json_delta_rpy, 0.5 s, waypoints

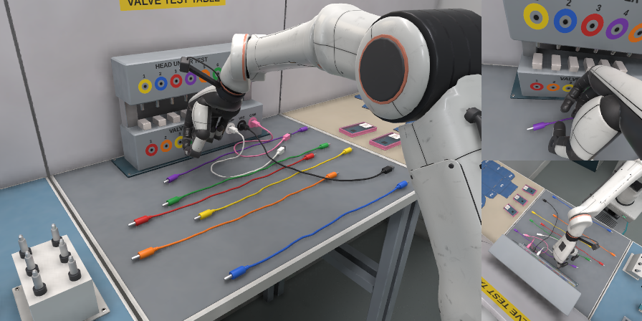R 809 14 912, -1 39 -92, 97 -23 -10, 9, tips 25 45 155, 25 89 157, 9 61 105, -14 58 93, -30 55 85. Base. Camera 37 313 1312, 77 -45 -45, -49 -87 1

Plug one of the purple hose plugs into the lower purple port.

{"arm": {"position": {"x": -6.4, "y": -3.7, "z": -25.0}, "rotation": {"roll": 6.2, "pitch": -7.1, "yaw": 20.5}, "thumb": {"thumb_x": 0.1, "thumb_y": 0.1, "thumb_z": 0.0}, "index": {"index_x": 0.2, "index_y": -0.2, "index_z": 0.3}, "middle": {"middle_x": -0.1, "middle_y": 0.5, "middle_z": -0.5}, "ring": {"ring_x": 0.0, "ring_y": 0.0, "ring_z": 0.2}, "little": {"little_x": 0.2, "little_y": 0.0, "little_z": 0.0}}, "base": {"forward": -0.1, "left": 0.0, "turn_left": 0.0}}
